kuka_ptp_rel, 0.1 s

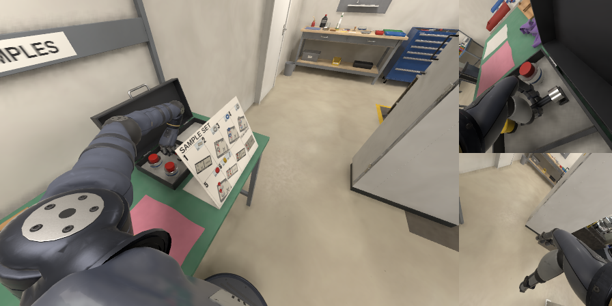R joints 2 77 45 115 84 -103 16, 387 -471 1225, 0 0 -100, 100 0 0, 96, tips 15 -12 123, 21 106 124, 4 106 125, -13 107 122, -28 104 102. L joints 70 56 -87 41 86 -105 169, 448 599 886, 7 2 -100, 99 7 7, 10, tips 15 -33 124, 23 -57 126, 7 -58 125, -10 -43 56, -22 -41 51. Torso joints 748. Base. Head 32 46. Camera 119 43 1460, 59 36 -72, 52 -85 0

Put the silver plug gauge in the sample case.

L: PTP_REL {A1 -0.25, A2 -0.09, A3 0.04, A4 -0.15, A5 0.02, A6 0.23, A7 -0.06}
L: GRIP(0.0)
